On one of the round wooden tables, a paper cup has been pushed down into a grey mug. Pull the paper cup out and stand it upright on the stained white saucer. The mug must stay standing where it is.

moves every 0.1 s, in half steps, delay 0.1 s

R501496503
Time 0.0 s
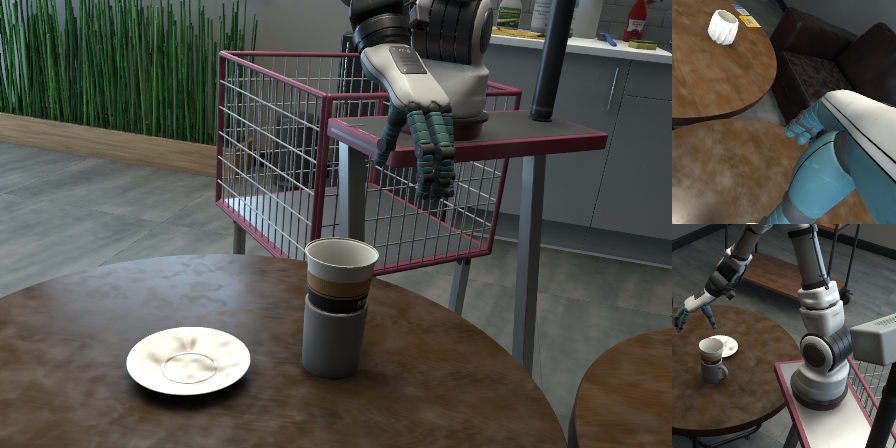C522 R528556428500600500551500414096t515488623i521606624m504606625r487607622e535427500

Rt500499499i500502499
Rt500492497i500509496m500505498r500503499
Rt498485492i500516491m500513492r500510495
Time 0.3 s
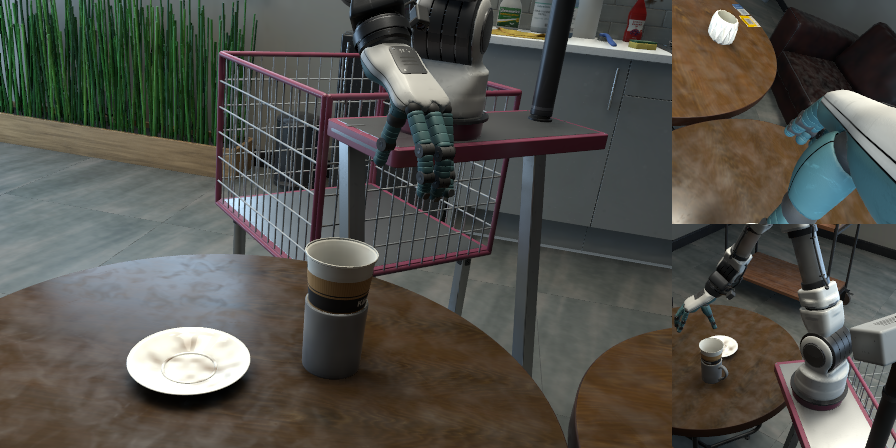C522 R528556428500600500551500414096t515486622i521606624m504607625r487607621e535427500

Rt499480487i500521485m500518487r500513492
Rt501483487i500515488m500518486r500519485
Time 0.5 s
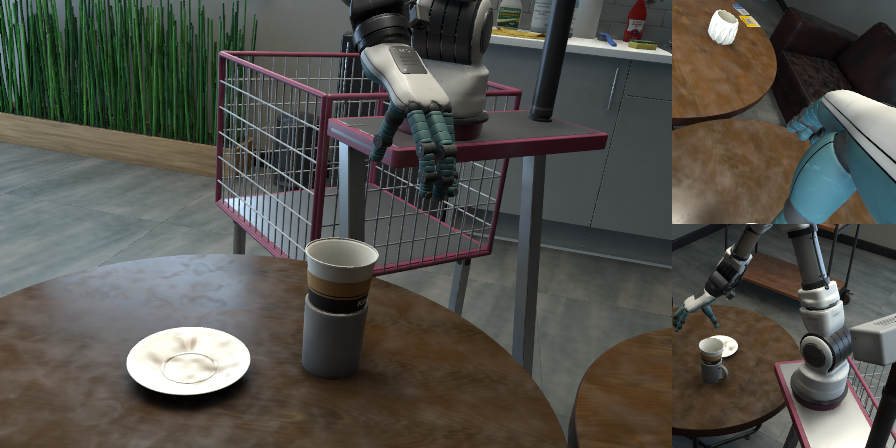C522 R528556428500600500551500414096t514477618i521615620m504615620r487613619e535427500

Rt499490491i500510490
Rt501496495i500506494m500506495r500510492
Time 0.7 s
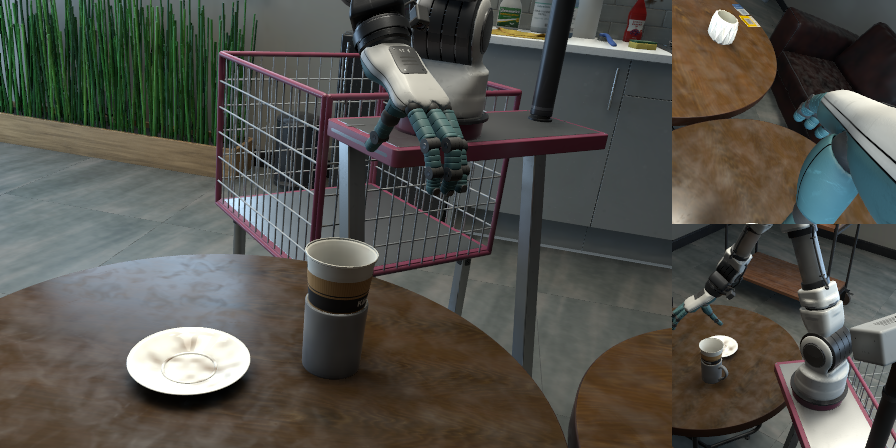C522 R528556428500600500551500414096t515465608i521626610m504628610r487627608e535427500

Rr500504497
hold
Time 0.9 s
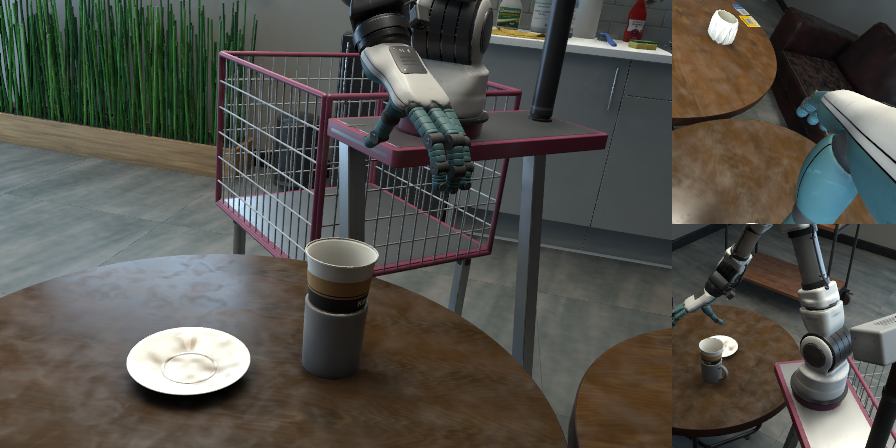C522 R528556428500600500551500414096t515464607i521629608m504630609r487630605e535427500

R497500503498504499500
R491506507498510499500
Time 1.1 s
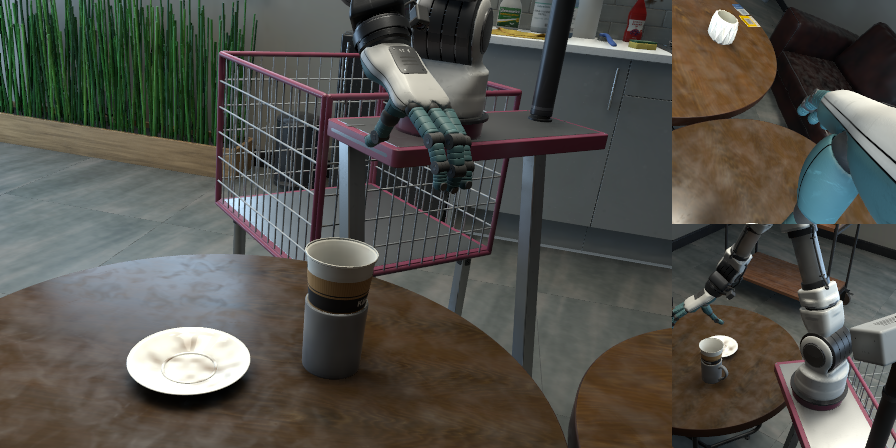C522 R528556428500600500550500413096t515464606i521630607m504630608r487631605e535427500

R483514510497518501500
R478520512497526501500
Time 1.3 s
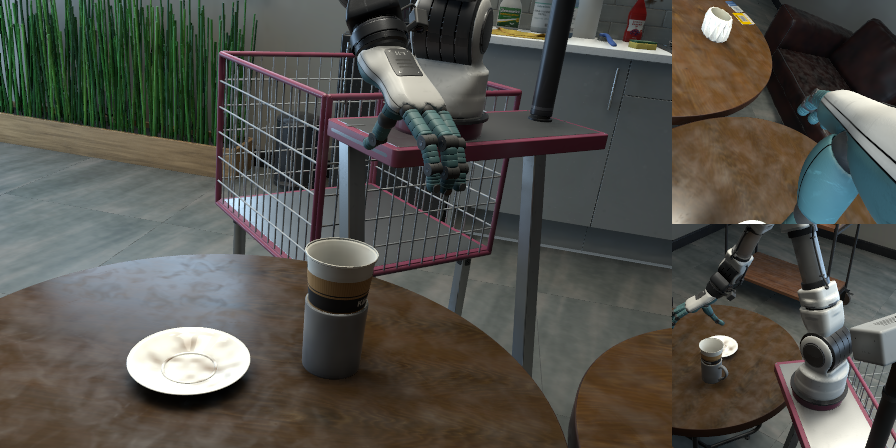C522 R526558428500600499545499410096t515464606i521630607m504630608r487631605e534427500

R473526513496532498500
R470532516494538498500
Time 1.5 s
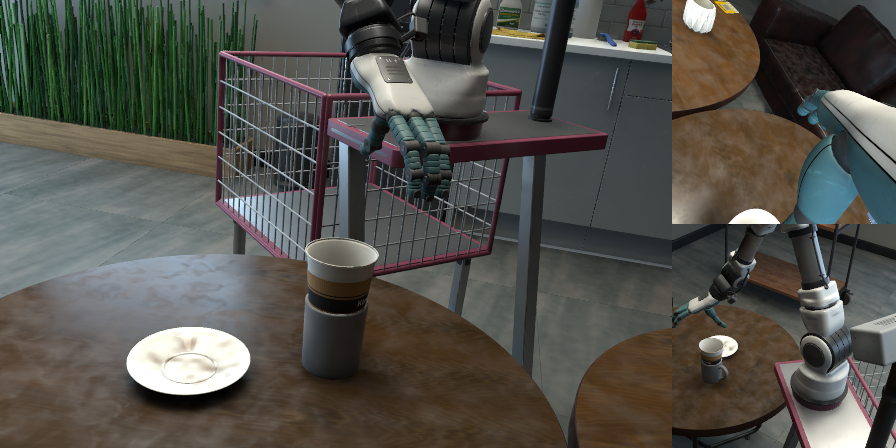C522 R523561429501600498534498406096t515464606i521630607m504630608r487631605e533428499

R468536515496538500500
R470536516496538500500
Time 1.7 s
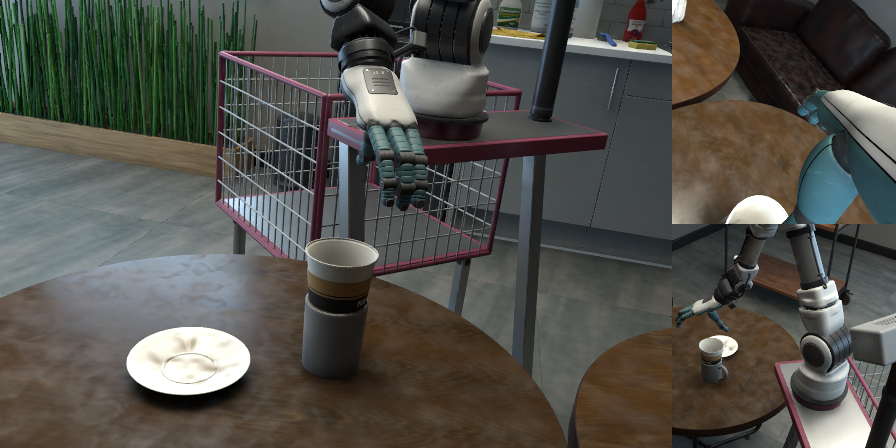C522 R519565431501600496520496402096t515464606i521630607m504630608r487631605e532429496

R472538515496540500500
R475538513496540500500e521526444
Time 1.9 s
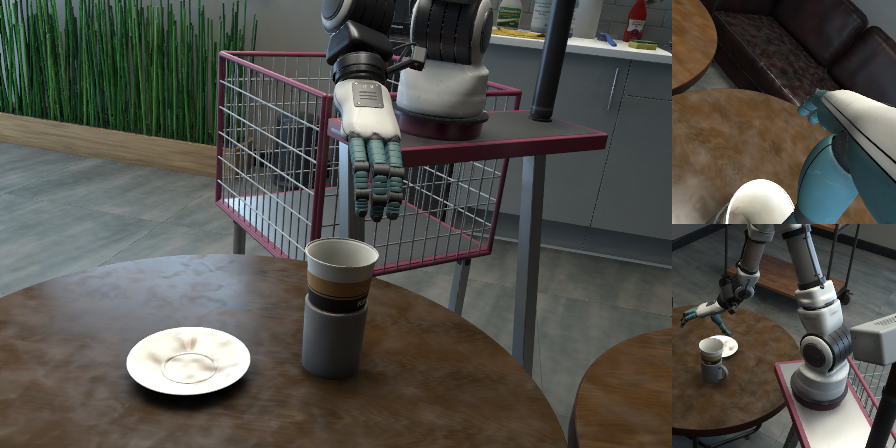C522 R517568432501600495510495401096t515464606i521630607m504630608r487631605e532430494

R480538511496536500500e532530438
R484532508496530500500e538530440
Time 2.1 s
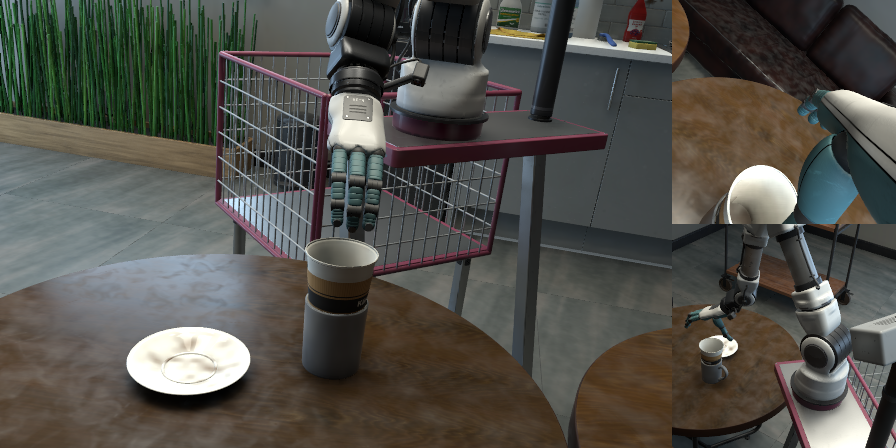C522 R514573433500600493492493401096t515464606i521630607m504630608r487631605e536434486

R489522506497522501500e532526453
R494514504497514501500e526518468
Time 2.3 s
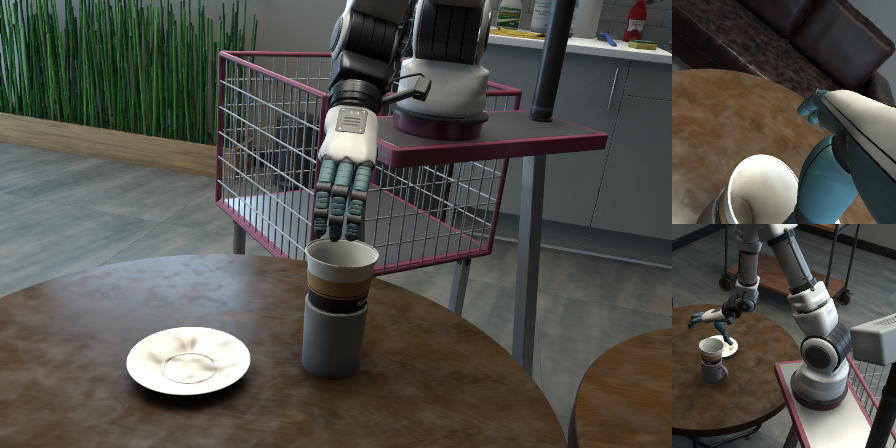C522 R512576433499600492484492402096t515464606i521630607m504630608r487631605e539437481

R498506504497508501500
hold
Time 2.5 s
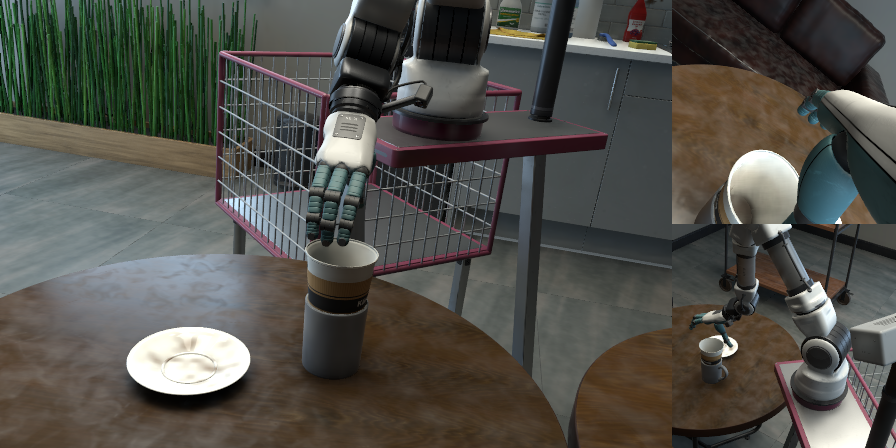C522 R512578433499600491481491402096t515464606i521630607m504630608r487631605e541438478

hold
hold
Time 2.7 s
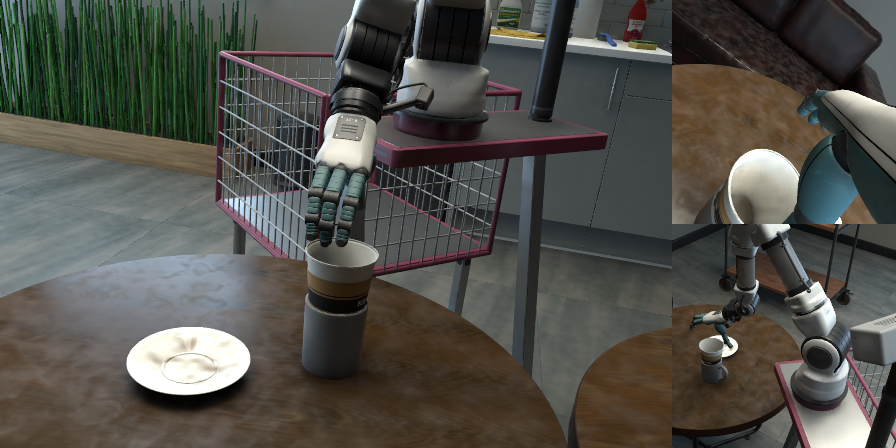C522 R512578433498600491480491402096t515464606i521630607m504630608r487631605e541438478

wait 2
R501494503
R503494503
hold
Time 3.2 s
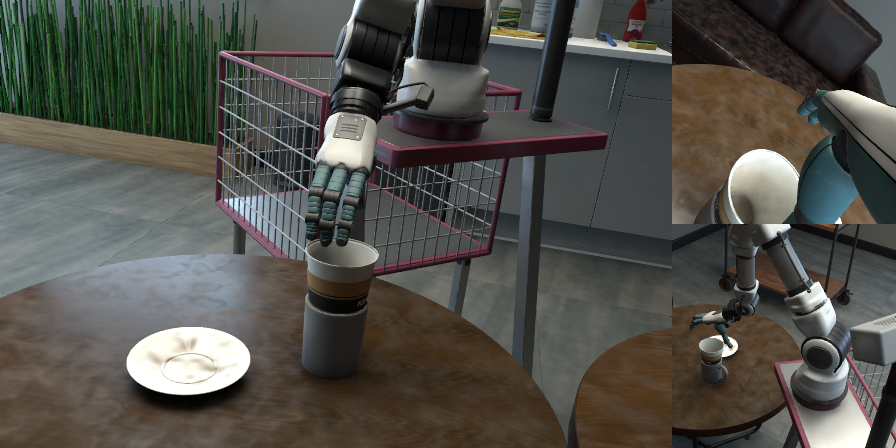C522 R512577434498600491480491402096t515464606i521630607m504630608r487631605e541438479

hold
R499500502t500501501i500498501m500499501r500498501
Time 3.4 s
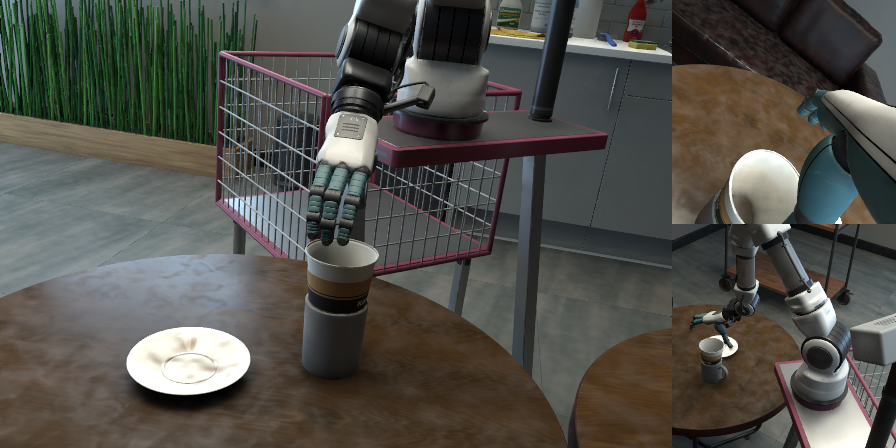C522 R512577434498600491480491402096t515464606i521630607m504630608r487631605e541438479

R499510502t500508508i500488510m500488510r500488510e511514479
R501522503t500512510r500488510e520528461
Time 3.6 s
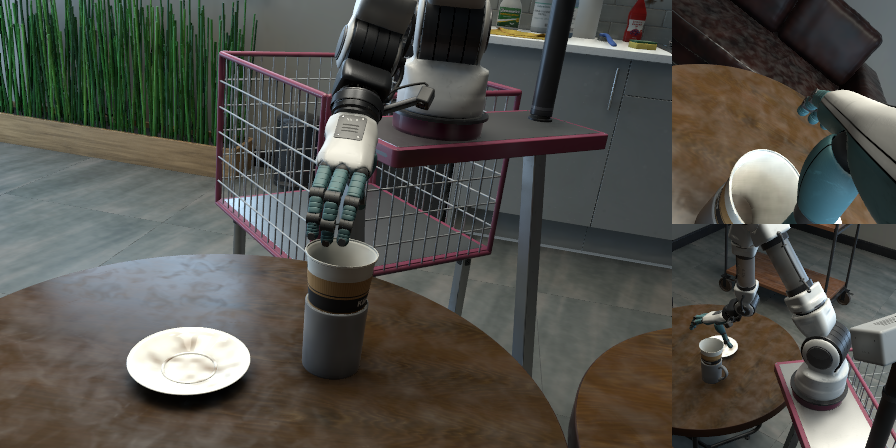C522 R512578434498600491480491402096t515464607i521629608m504629609r487629606e541438478

R503532503t500511508i500488509m500488509r500488509e526540448
R501536503t500509505m500495504r500494504e525546445
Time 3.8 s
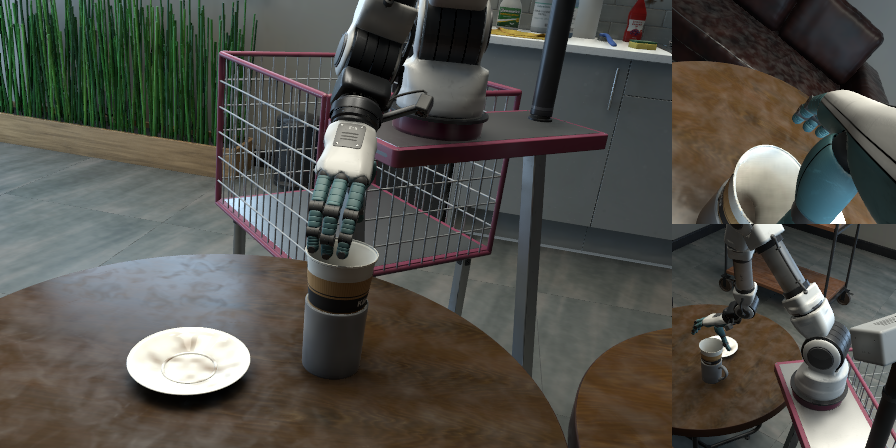C522 R512582434498600491480491402096t515474615i521618617m504618618r487619615e545443472

R501532503i500494504m500495504r500494503e521540455
R501522503i500496503m500495503r500496503e516532466
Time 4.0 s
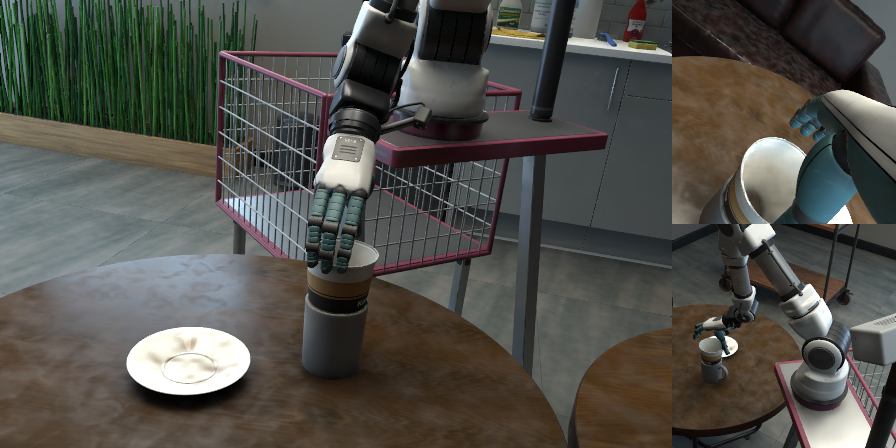C522 R512586434498600491480491402096t515478618i521615619m504616620r487615617e547447467

R501508503t500503502i500496503r500497502
Rt500503502i500497501m500497501
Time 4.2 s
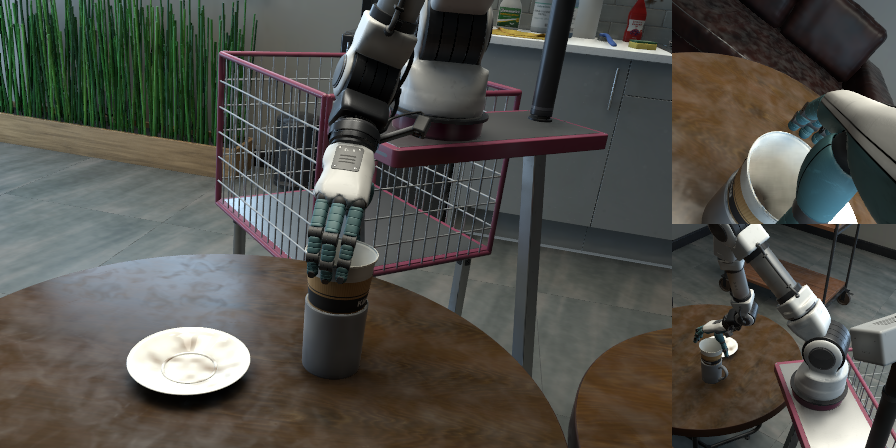C522 R513587434499600491480491402096t515480619i521612621m504612622r487613618e548449465

Rt500509502i500490503m500494501
Rt500499500i501500500m500499500
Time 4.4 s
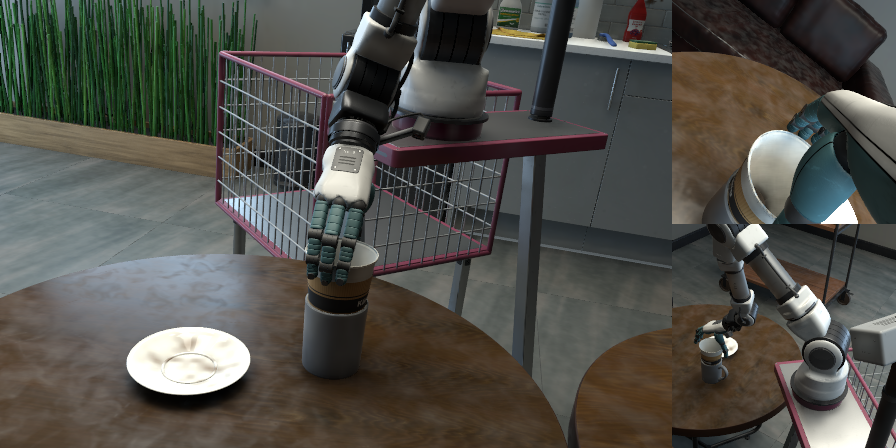C522 R512587434498600491480491402096t515484620i521608622m504610623r487612619e548449465

Rt500502502i500498502m500496503r500495503
hold
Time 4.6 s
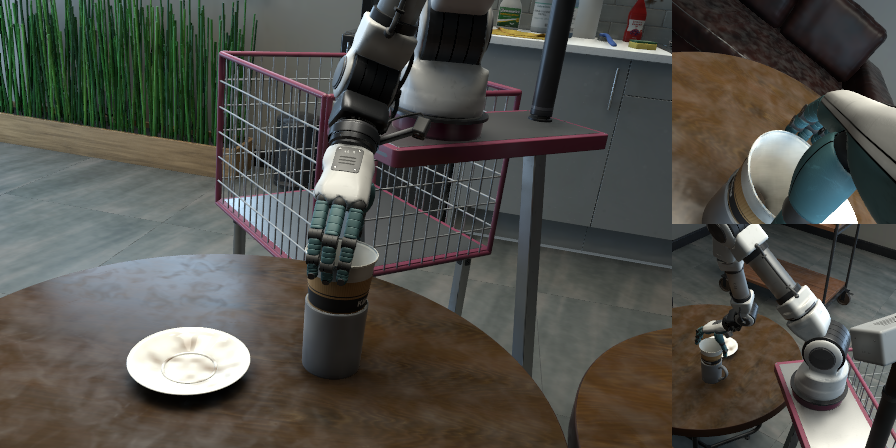C522 R512587434498600491480491402096t515484621i521608622m504609623r487612619e548449465

Rt500505502i500495502m500496502r500495502
Rt500507502i500494502m500495500r500494501
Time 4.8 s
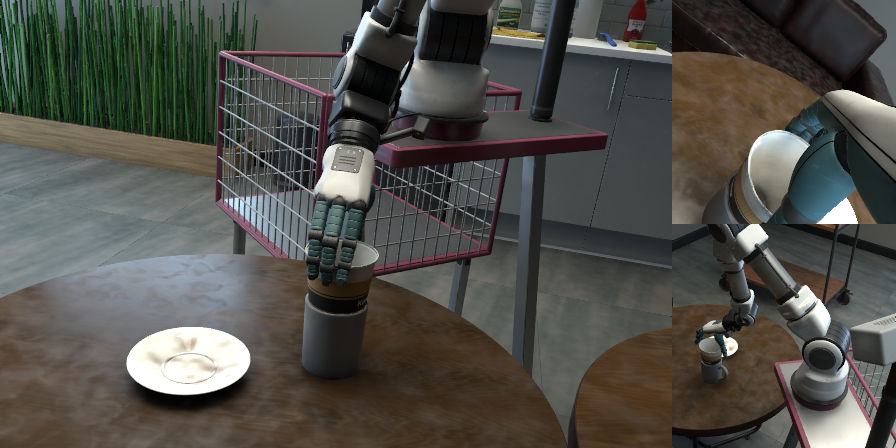C522 R513587434498600491480491402096t515486622i521606624m504606625r488608621e548449465

Rt500506502m500495500r500495500
Rt500503501i500496501m500495500r500495500
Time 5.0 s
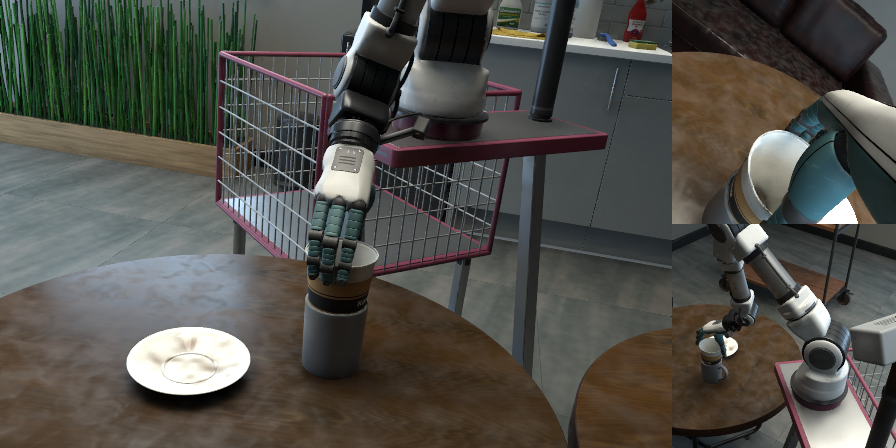C522 R513587434498600491480491402096t515489623i521603625m504604625r488605622e548449465

Ri500494500m500495500r500495500
Rt500503500m500495500r500495500
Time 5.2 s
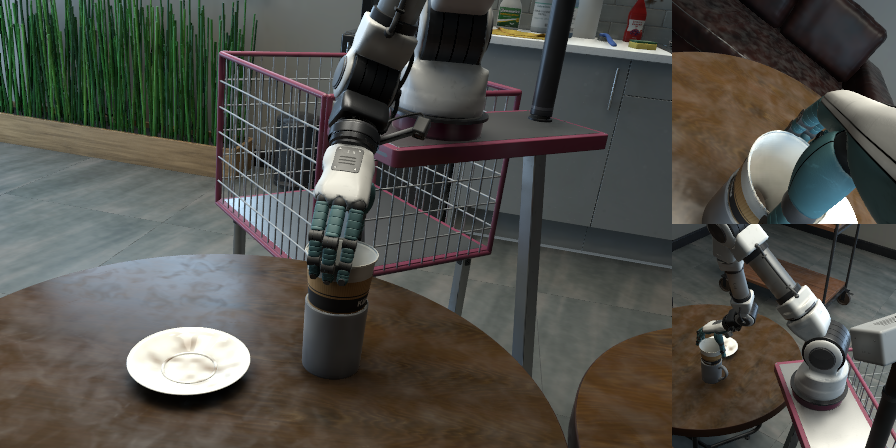C522 R513587434498600491480491402094t515491624i521600626m504600625r488601621e548449465

Rt500507500i500496500m500495500r500495500
Ri500495500m500495500r500495500
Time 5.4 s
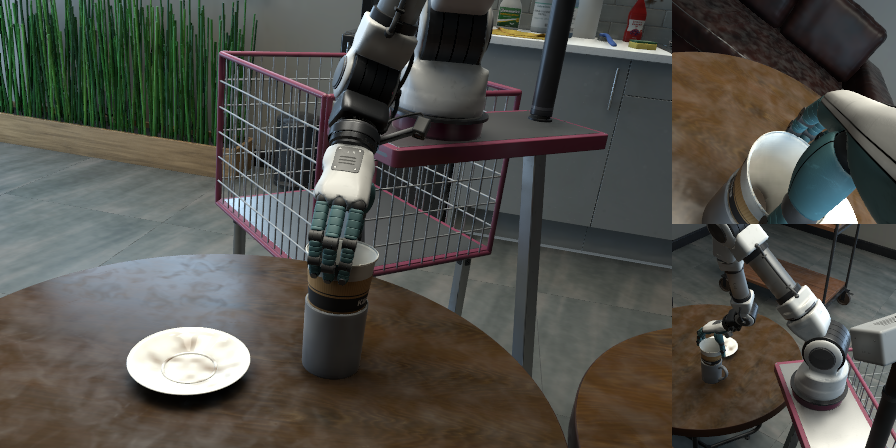C522 R513587434498600491480491402089t516493624i521597625m504598625r488598621e548449465

Rt499506500i500494500m500495500r500495500
Rt499502500i500499500m500499500r500494500
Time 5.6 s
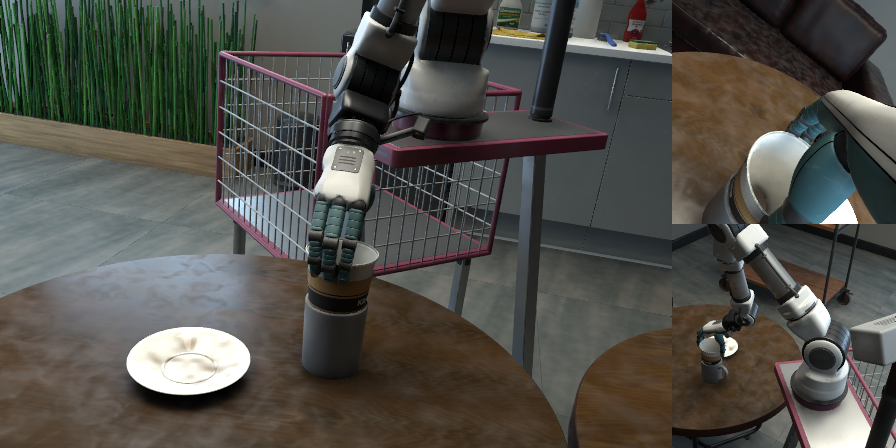C522 R513587434498600491480491402083t516497624i521594625m504595625r488595621e548449465

Rt500507501i500500501m500499500
Rt501510501i500498500m500499500
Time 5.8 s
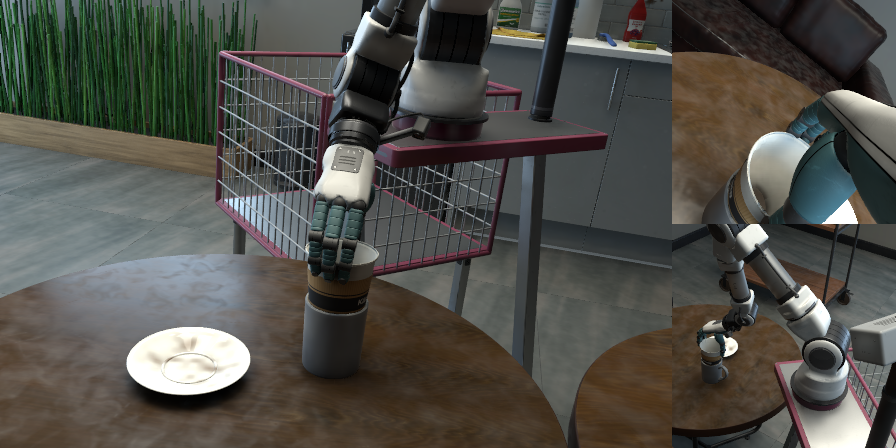C522 R513587434498600491480491402082t515498624i521595625m504595625r488591621e548449465

Rt501509501i500496500m500498500
Ri500495500m500496500r500498500
hold
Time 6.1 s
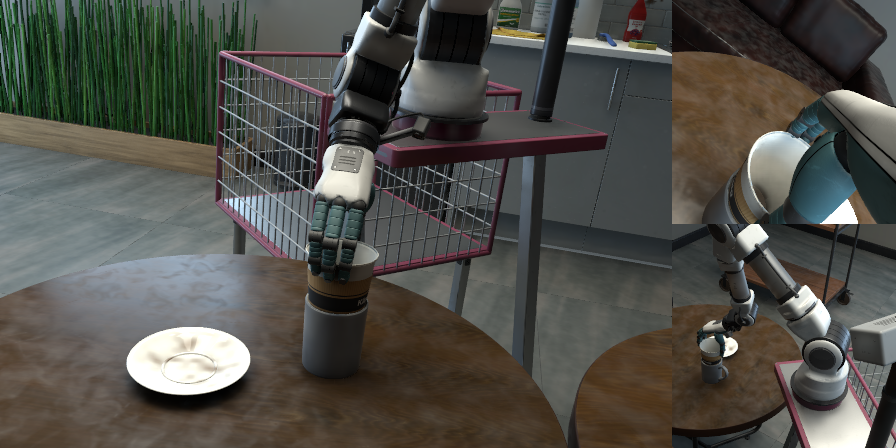C522 R513587434498600491480491402078t516500624i521593625m504594625r488590621e548449465

Rt500507501i500497501
Rr500498500
hold
R499486502
R499474502e518484514
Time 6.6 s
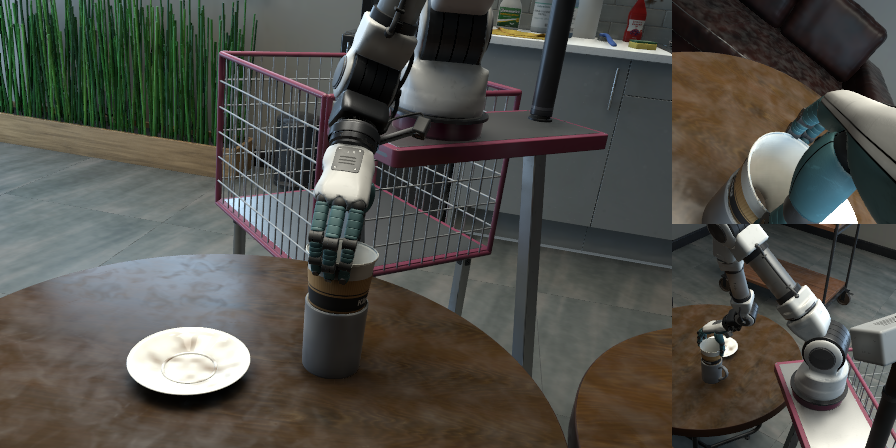C522 R513587434498600491480491402077t515501625i521593626m504593625r488589621e548449465

R501460503e531476524
R503450503e535468532
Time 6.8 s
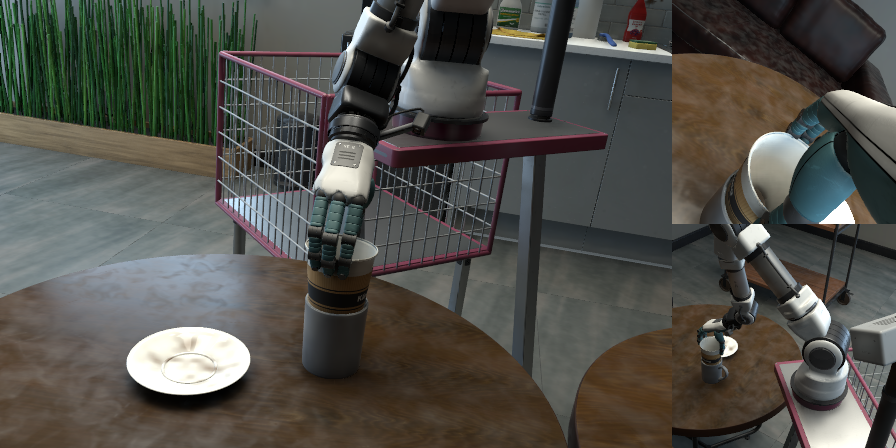C522 R512584434498600491480491402077t516501625i521592626m504593625r488589621e551446468

R501446503e531464541
R499446502
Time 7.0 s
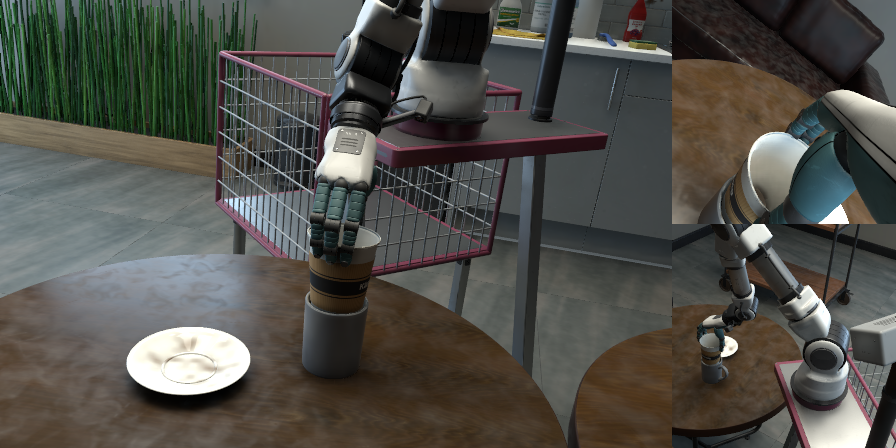C522 R513580434498600491480491402076t516501625i521592626m504593625r488589621e553444470

R499456502
R499466502
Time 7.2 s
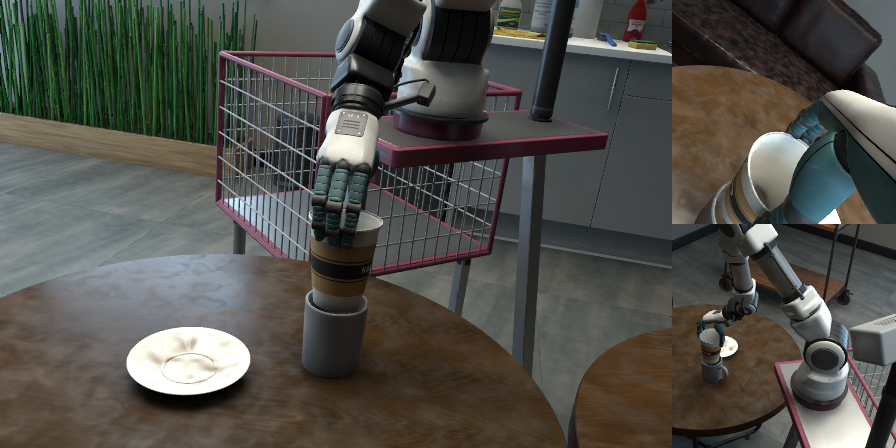C522 R513575434499600491480491402076t516502625i521592626m504593625r488589621e555440474

R501480503
hold
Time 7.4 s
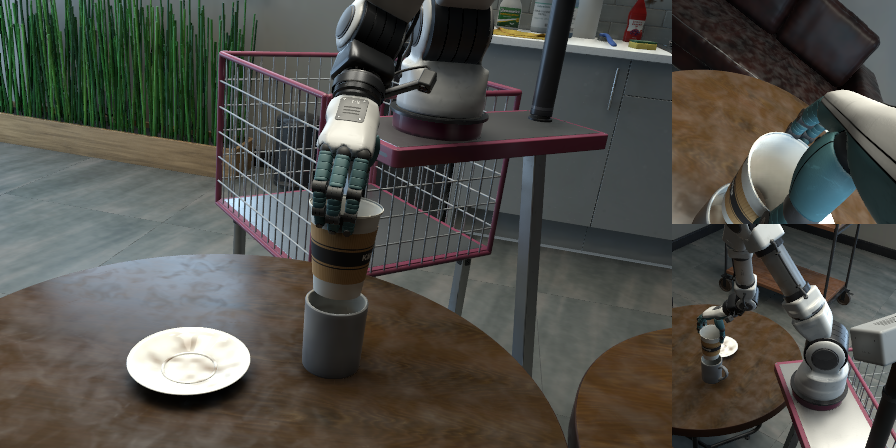C522 R512571434498600491480491402076t516502625i521592626m504593625r488589621e555437479

hold
hold
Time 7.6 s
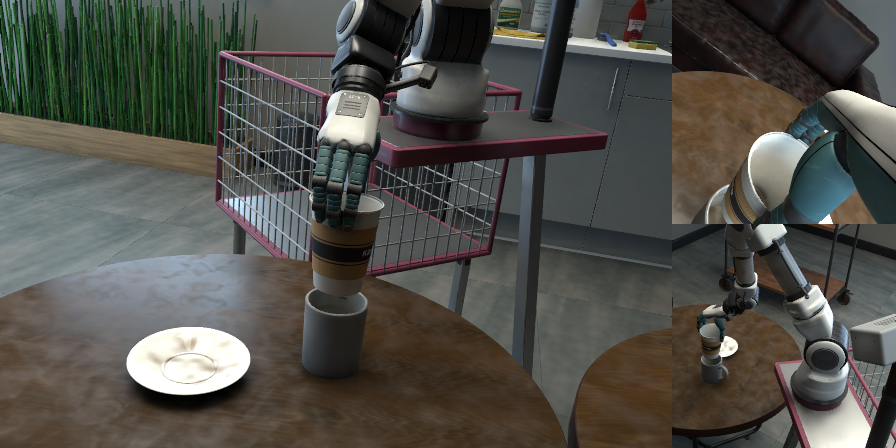C522 R512571434498600491480491402076t516502625i521592626m504593625r488589621e555436479

R487496499
R470496494
R452498491
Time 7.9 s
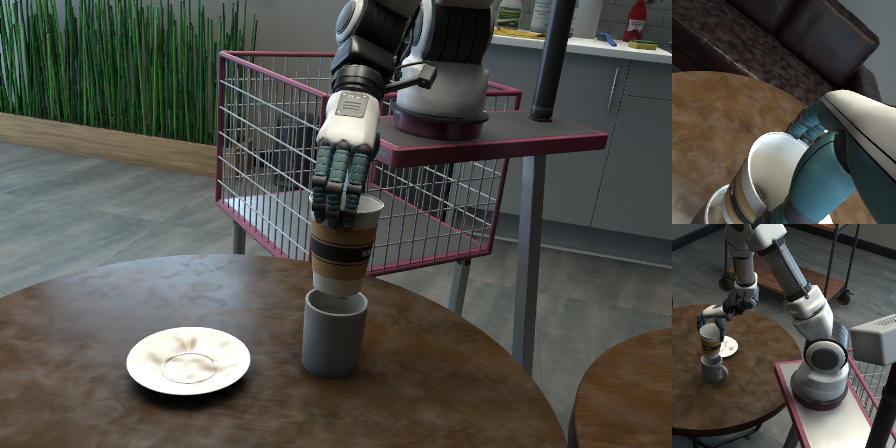C522 R511571434498600491480491402076t516502625i521592626m504593625r488589621e554437479

R440498488502500501500
R424496486
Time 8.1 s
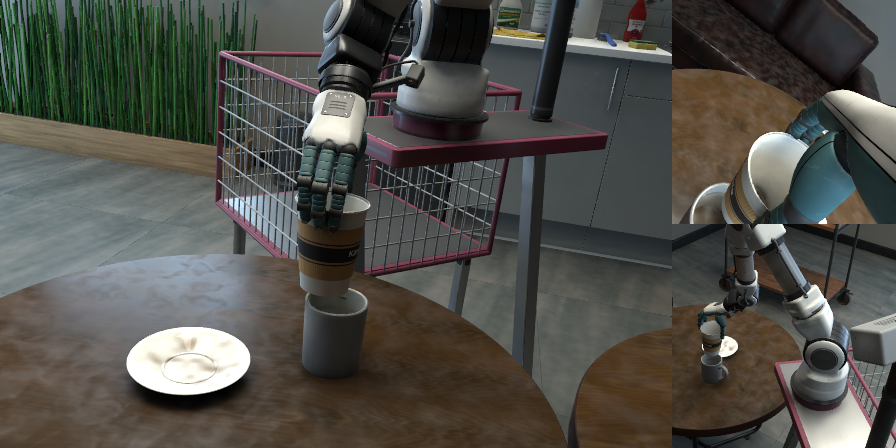C522 R505571432499600491480491402076t516502625i521592626m504593625r488589621e550438477

R414496484e443518485
R409504484
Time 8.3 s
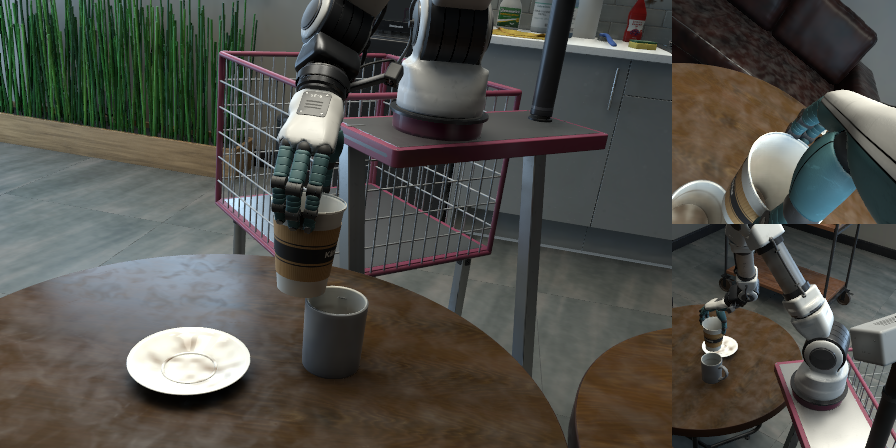C522 R496571430498600492480492402076t516502625i521592626m504593625r488589621e544440475

R409510484500500500500
R415524485
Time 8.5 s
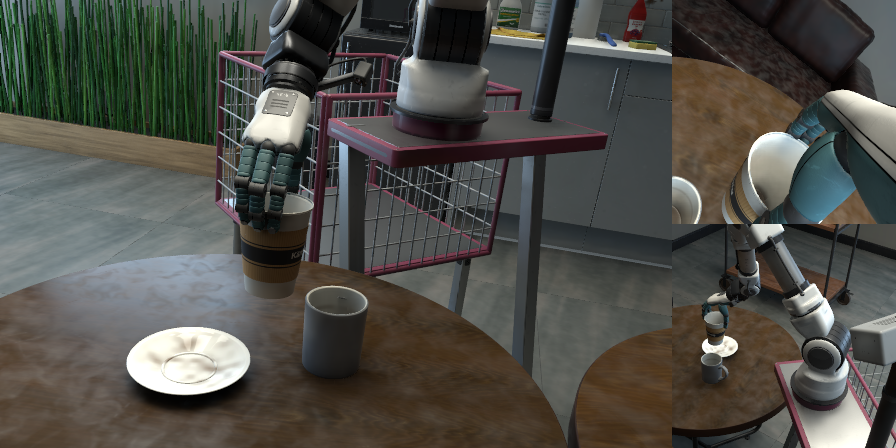C522 R487572428498600492481492402076t516502625i521592626m504593625r488589621e538443472

R422538485500502500500i500497500r500498500
R438554487
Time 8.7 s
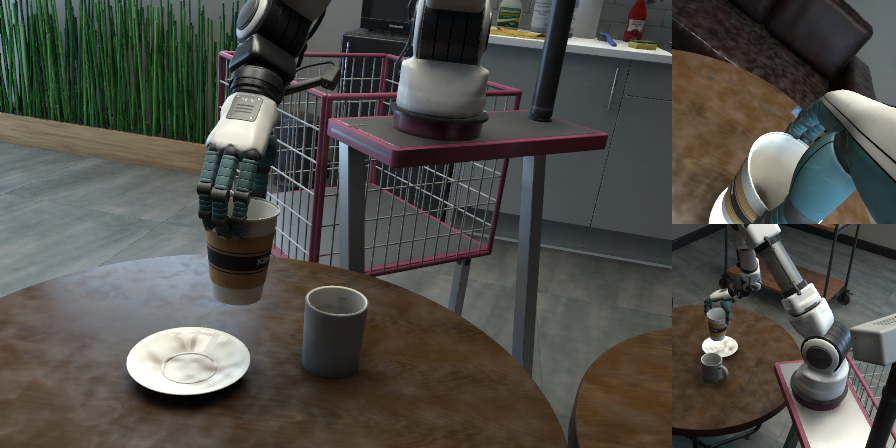C522 R478575426499600493480493402075t516502625i521592626m504593625r488589621e532449468

R456562492502500501500e452562459
R473558497e464554466
